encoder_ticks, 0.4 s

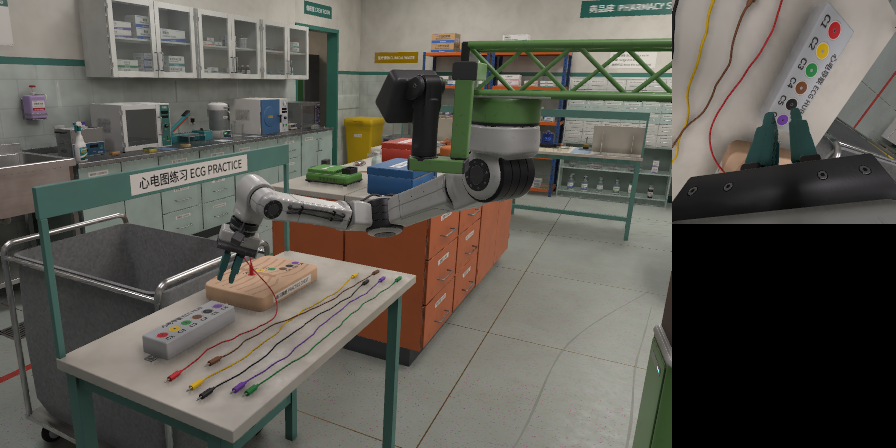R joints 37 62 -78 101 52 -88 112, 944 70 154, 32 13 -94, 77 54 34, 18. Torso joints 447. Base. Camera 245 1114 625, 35 -90 -26, -93 -37 1
2473,2759,1155,3192,2645,1044,3318,18,447,0,0,2048

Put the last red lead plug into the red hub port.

2406,2689,1254,3132,2752,1100,3445,21,446,0,0,2048
